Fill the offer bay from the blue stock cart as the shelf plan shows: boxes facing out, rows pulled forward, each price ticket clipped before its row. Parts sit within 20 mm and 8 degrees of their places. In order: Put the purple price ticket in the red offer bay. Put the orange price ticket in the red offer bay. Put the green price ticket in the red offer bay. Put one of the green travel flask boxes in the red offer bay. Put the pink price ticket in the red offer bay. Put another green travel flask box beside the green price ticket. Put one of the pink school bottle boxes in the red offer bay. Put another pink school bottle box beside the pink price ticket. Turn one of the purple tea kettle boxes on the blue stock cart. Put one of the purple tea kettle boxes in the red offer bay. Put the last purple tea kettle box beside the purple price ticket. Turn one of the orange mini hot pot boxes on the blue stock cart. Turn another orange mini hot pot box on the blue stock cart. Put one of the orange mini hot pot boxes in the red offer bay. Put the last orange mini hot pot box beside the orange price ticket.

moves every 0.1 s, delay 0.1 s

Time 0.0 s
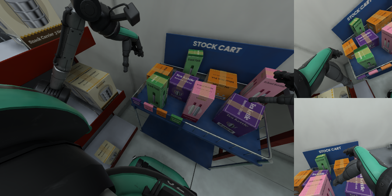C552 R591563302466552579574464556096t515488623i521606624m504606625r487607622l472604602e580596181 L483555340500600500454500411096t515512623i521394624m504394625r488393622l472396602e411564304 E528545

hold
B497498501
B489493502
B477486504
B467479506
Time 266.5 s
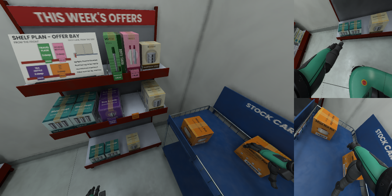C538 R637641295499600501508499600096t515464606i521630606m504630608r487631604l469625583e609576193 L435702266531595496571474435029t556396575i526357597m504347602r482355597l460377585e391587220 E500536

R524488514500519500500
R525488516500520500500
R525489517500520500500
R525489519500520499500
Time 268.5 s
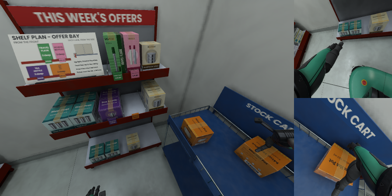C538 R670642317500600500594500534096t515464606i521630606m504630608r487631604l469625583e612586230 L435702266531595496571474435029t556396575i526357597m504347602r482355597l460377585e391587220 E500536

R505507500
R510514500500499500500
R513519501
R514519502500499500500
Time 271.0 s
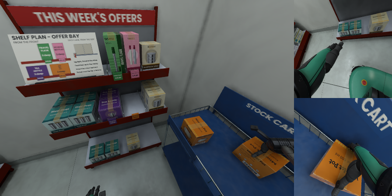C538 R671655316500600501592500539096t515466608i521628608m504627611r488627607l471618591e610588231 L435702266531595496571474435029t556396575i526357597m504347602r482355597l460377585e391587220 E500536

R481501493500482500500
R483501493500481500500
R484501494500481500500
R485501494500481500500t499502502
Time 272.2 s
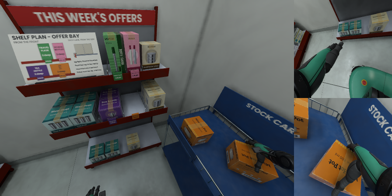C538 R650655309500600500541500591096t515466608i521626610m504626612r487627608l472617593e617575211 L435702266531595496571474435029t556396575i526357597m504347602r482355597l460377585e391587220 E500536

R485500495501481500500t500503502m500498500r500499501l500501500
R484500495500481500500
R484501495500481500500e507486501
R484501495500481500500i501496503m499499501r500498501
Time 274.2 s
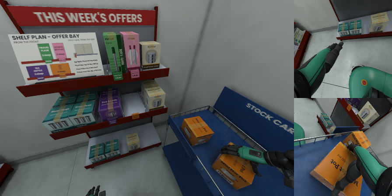C538 R625655300500600500424500565096t515465607i521626610m503624613r487624610l472617592e620572216 L435702266531595496571474435029t556396575i526357597m504347602r482355597l460377585e391587220 E500536

R493502498500480500500
R493502498500480500500
R493501498500481501500
R494501498499481501500
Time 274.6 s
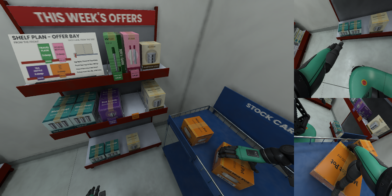C538 R622655299500600501410500543096t515465607i521626610m503624613r487624610l472617592e621573221 L435702266531595496571474435029t556396575i526357597m504347602r482355597l460377585e391587220 E500536

R495501499499481501500
R495501500500480500500
R496502500500480500500
R496502500500480501500
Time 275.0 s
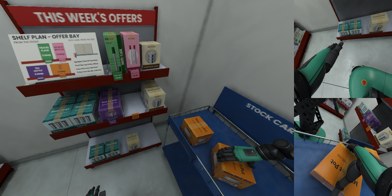C538 R620655299500600500402500519096t515465607i521626610m503624613r487624610l472617592e620574226 L435702266531595496571474435029t556396575i526357597m504347602r482355597l460377585e391587220 E500536

R497501500499481501500
R498501500499484501500
R499502500499488500500
R499502500500492500500
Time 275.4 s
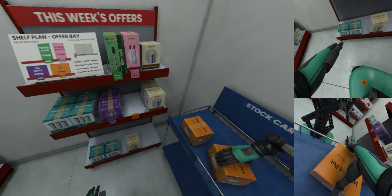C538 R619655299500600500400500495096t515465607i521626610m503624613r487624610l472617592e619575232 L435702266531595496571474435029t556396575i526357597m504347602r482355597l460377585e391587220 E500536

Rt498505504i501497502m501500499
hold
R500502500499499501500
hold
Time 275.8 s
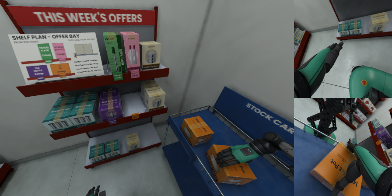C538 R619655299501600501401501489096t516465608i521626610m504624613r487624610l472617592e619576233 L435702266531595496571474435029t556396575i526357597m504347602r482355597l460377585e391587220 E500536

hold
R500500500500500500500
hold
hold
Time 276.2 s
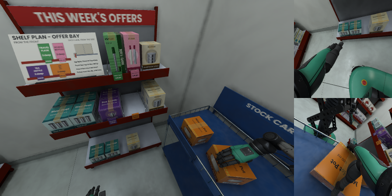C538 R619654299501600501401501489096t516465609i521626610m504624612r487624610l472617592e619576233 L435702266531595496571474435029t556396575i526357597m504347602r482355597l460377585e391587220 E500536

hold
R500500500500500500500
hold
hold
hold
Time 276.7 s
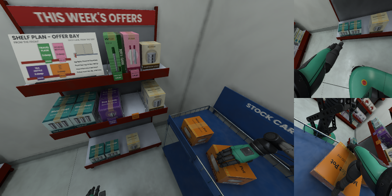C538 R619654299501600501401501490096t515466609i522626610m504624612r487624610l472617592e619575233 L435702266531595496571474435029t556396575i526357597m504347602r482355597l460377585e391587220 E500536

R500500500500500500500
Rt499503502i500495503
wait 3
Rt500502501i500497502
Rt500501500i500499500
Rt500499499i500501499m500501499r500501499l500501499
Rt500498498i500502498m500502498r500502498l499502498
Rt500498498i500503498m500503497r500503497l499503497
Rt500498498i500502498m500503498r500503498
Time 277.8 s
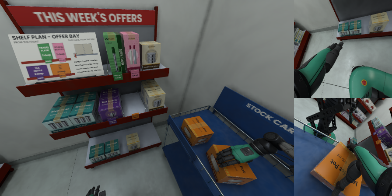C538 R619654299501600501401501490096t514464607i522628609m504625611r487625609l471618591e619575232 L435702266531595496571474435029t556396575i526357597m504347602r482355597l460377585e391587220 E500536

hold
hold
R500496500499499501500 L503496504500500499500
R500490500499498501500 L508489512501501497500
R500479500m500501499r500502498l499502498 L515481522502502494500
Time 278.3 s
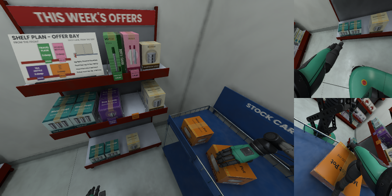C538 R619654299501600501401501489096t514463606i522629607m504627610r487628607l471620589e619575233 L435702266531595496571474435029t556396575i526357597m504347602r482355597l460377585e391587220 E500536

R500468499m500502499r500503497l499505495 L521473530502502492500
R500464499499503500500m500502499 L525468536502503491500
R500468500497510498500t501501500m500502499 L527466538502503490500
R499476501495515497500l500501498 L527466539502503489500
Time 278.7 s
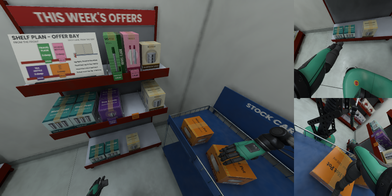C538 R619643299501600500401501489096t514463606i522629607m504629609r487631605l470624585e623569230 L443692277540592497566469432029t556396575i526357597m504347602r482355597l460377585e389585223 E500536

R498483501494518497500 L528466539502503489500
R497487502494519497500t500500501 L527466539502504489500e497496521
R496490502494519497500e504489494 L527466538502504490500
R496491503494518497500e504488495 L527465539501503490500
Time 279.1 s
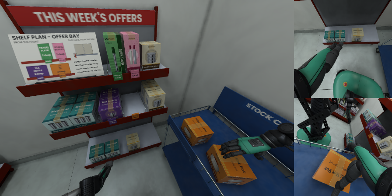C538 R618635299504600492401505512096t515464606i522629607m504630608r487631604l470623586e625563226 L455678292553585498558462428029t556396575i526357597m504347602r482355597l460377585e388583230 E500536

R495492503493518497500e502493496 L528466538501503489500
R494492504493519498500e501496497 L527466539501503489500
R493493505493519499500e501496497 L527466539502503489500
R493494505494519499500 L528466539502503489500
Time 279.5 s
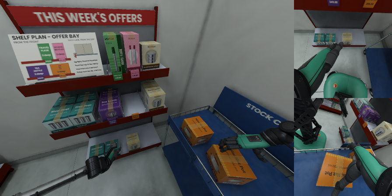C538 R616632300505598481407512536096t515464606i522629607m504630608r487631604l470623586e626560224 L466665308564576497549455425029t556396575i526357597m504347602r482355597l460377585e389583239 E500536

R492495505493518499500 L528467538501503490500
R492494506493518500500 L528465539501503490500
R492495506493518500500 L527466539501503490500
R492496506493519501500 L527467539501503489500
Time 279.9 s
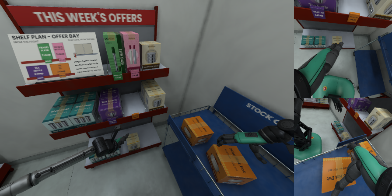C538 R613630301500596471420517557096t515464606i522629607m504630608r487631604l470623586e627558224 L478650323575566495539450423029t556396575i526357597m504347602r482355597l460377585e393585248 E500536

R491497506493519501500 L527467538501503489500
R490497507494519502500 L528466538501503490500
R490497507494518502500e502493503 L528466539501503490500
R491497507494518502500e502493503 L528466539500503490500
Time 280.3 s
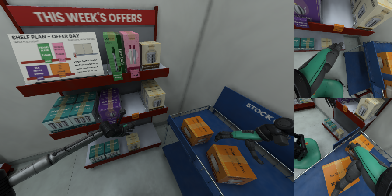C538 R609628304490593463437523574096t515464606i522629607m504630608r487631604l470623586e627558225 L489637338583555492528446421029t556396575i526357597m504347602r482355597l460377585e400586259 E500536

R490497507493519503500 L528467539500503490500
R489498506493519504500 L527467538500502490500
R489497507494519504500 L526468537500502490500e528494528
R490497507495518504500 L523472532500502491500
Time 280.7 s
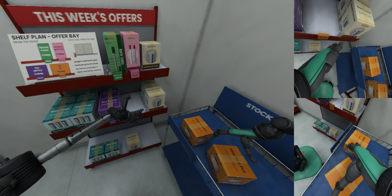C538 R604627306477588459457528586096t515464606i522629607m504630608r487631604l470623586e627555226 L501623354590542488516443420029t556396575i526357597m504347602r482355597l460377585e411586271 E500536

R490497507495518504500 L518479525501502494500
R489498506495518505500 L511487515500501496500
R488498506495519505500 L505493507
R489498506495519505500
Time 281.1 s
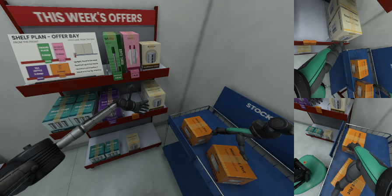C538 R599626309462583460478533592096t515464606i522629607m504630608r487631604l470623586e627555225 L509614364593533485508441419029t556396575i526357597m504347602r482355597l460377585e420584279 E500536

R489498507496519506500
R489498507497519506500
R488498506497519506500e499502494
R488498506497518506500
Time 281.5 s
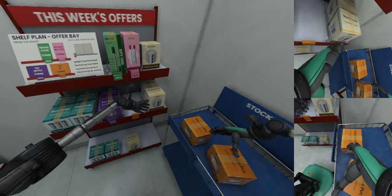C538 R594625312446578468500538592096t515464606i522629607m504630608r487631604l470623586e627557223 L509613365593532485508441419029t556396575i526357597m504347602r482355597l460377585e420584279 E500536

R488498506497518507500
R488498506498518507500
R488497506498519507500
R488497507499519507500
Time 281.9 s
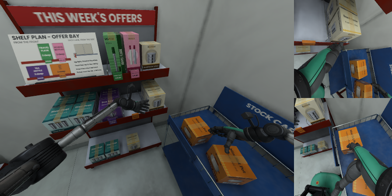C538 R589624315433571480519543588096t515464606i522629607m504630608r487631604l470623586e626558221 L509613365593533485508441419029t556396575i526357597m504347602r482355597l460377585e420584279 E500536

R488497506499519507500
R487497506500518507500
R487497506500519507500e498503492
R487497506500519507500e498503492
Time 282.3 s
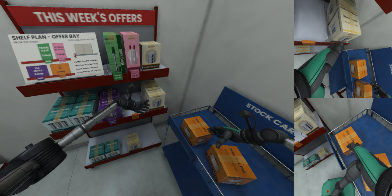C538 R584623318423564498537547580096t515464606i522629607m504630608r487631604l470623586e625560217 L509613365593533485508441419029t556396575i526357597m504347602r482355597l460377585e420584279 E500536

R487496506501519507500e497504492
R487496506502518508500e495509491
R487496505502518508500e494512491
R487496505502519507500
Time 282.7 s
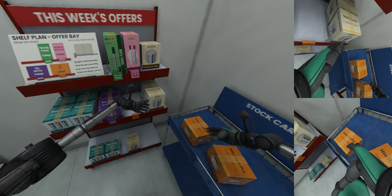C538 R578621322420556520552550569096t515464606i522629607m504630608r487631604l470623586e624562214 L509613365593533485508441419029t556396575i526357597m504347602r482355597l460377585e420584279 E500536

R486495506503519507500
R485495506503519507500
R486495506503519506500
R486494506504519506500
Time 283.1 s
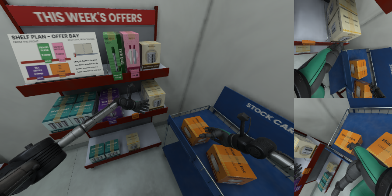C538 R573619325423548542563553556096t515464606i522629607m504630608r487631604l470623586e619572209 L509613364593533485508441419029t556396575i526357597m504347602r482355597l460377585e420584279 E500536

R485493506504518506500
R485493506504518506500e464537493
R486493506505518505500e461534495
R488494506505516504500
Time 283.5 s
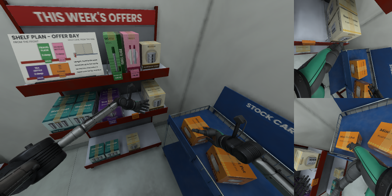C538 R568616328433539563571556541096t515463606i522629607m504630608r487631604l470623586e606588206 L509613365593533485508441419029t556396575i526357597m504347602r482355597l460377585e420584279 E500536

R491496504503512503500
R495497503502507502500
R498499501
R499499500501501500500
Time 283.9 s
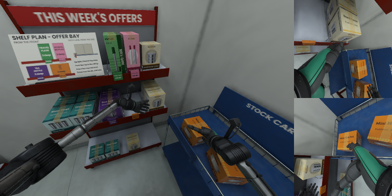C538 R565614331443533576575558531096t515463606i522629607m504630608r487631604l470623586e594597205 L509614365593532485508441419029t556396575i526357597m504347602r482355597l460377585e420584279 E500536

hold
hold
R500500500
Rt514509506i500502499m500501500
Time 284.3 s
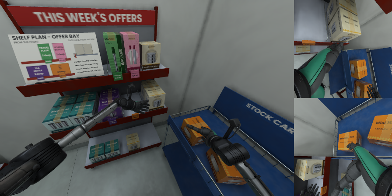C538 R565614331444532576576558531096t515463606i522629607m504630608r487631604l470623586e593598205 L509613365593533485508441419029t556396575i526357597m504347602r482355597l460377585e420584279 E500536

Rt544535510i502505497m500504501r500502500l499502497
Rt564569500i504511492m500515499r498504500l497501499
Rt553596478i504509493m500520494r496510496l493501498
Rt511602461i503508493m500516494r496509496l491502497
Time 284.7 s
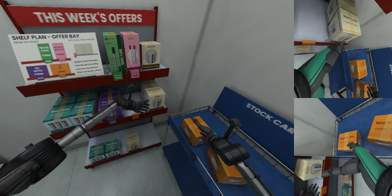C538 R565614331444532576576558531096t571509614i524637602m504641608r486635604l469623586e593598205 L509613365593533485508441419029t556396575i526357597m504347602r482355597l460377585e420584279 E500536

Rt477578465l493498501
Rt473540482i501502498r499502498
Rt484512496i500501499m500501500r499503498
Rt490505499i500501500l499503496
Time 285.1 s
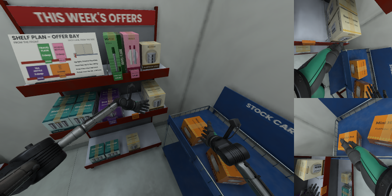C538 R565614331444532576576558531032t563600575i527643597m504653602r483643599l461619590e593598205 L509613365593533485508441419029t556396575i526357597m504347602r482355597l460377585e420584279 E500536

Rl499504495 B502501495
Rr500501499 B505504485
Rt498501500r500501498 B509508472
B513511460
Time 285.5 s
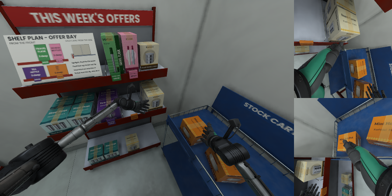C538 R565614331444532576576558531029t556604574i526644597m504654602r482646597l461620589e593598206 L509613365593533485508441419029t556396575i526357597m504347602r482355597l460377585e420584279 E500536

B518514449
Rr500501498 B521517439
B524519431
B526520424
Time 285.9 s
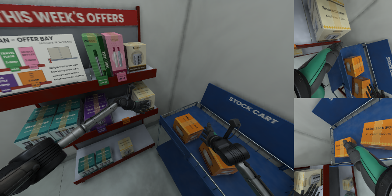C538 R565614331444532576576558531029t555604574i526644597m504654602r483643600l461620588e594598206 L509613365593533485508441419029t556396575i526357597m504347602r482355597l460377585e420584276 E500536

Rr500502497 B529521419
B530522415
B530522414
B529522415
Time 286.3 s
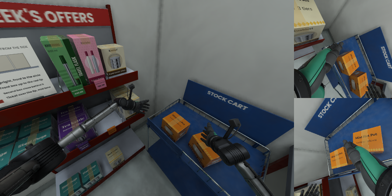C538 R565614331444532576576557531029t555604574i526644597m504654602r483642601l461620588e595598206 L509613365593533485508441419029t556396575i526357597m504347602r482355597l460377585e420584276 E500536

B529522418
B527521423
B524519430
B521516438
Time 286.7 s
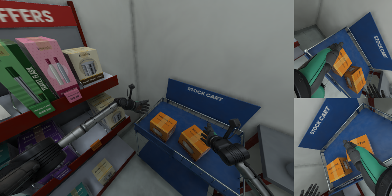C538 R565614331444532576576557531029t555604574i526644597m504654602r483642601l461620588e594598206 L509614364593532485508441419029t556396575i526357597m504347602r482355597l460377585e420584276 E500536

B518514448
B514511459
B510508471
B506504484
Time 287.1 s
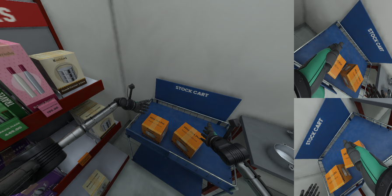C538 R565614330444532576576558531029t555604574i526644597m504654602r483642601l461620588e593598205 L509614364593532485508441420029t556396575i526357597m504347602r482355597l460377585e420584277 E500536

hold
hold
hold
hold
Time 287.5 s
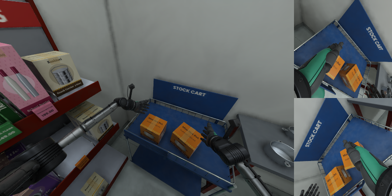C538 R565614331444532576576558531029t555604574i526644597m504654602r483642601l461620588e593598205 L509613365593533485508441419029t556396575i526357597m504347602r482355597l460377585e420584279 E500536

hold
R489501501 L494506495
R477502502 L489512489
R463504506 L482520483
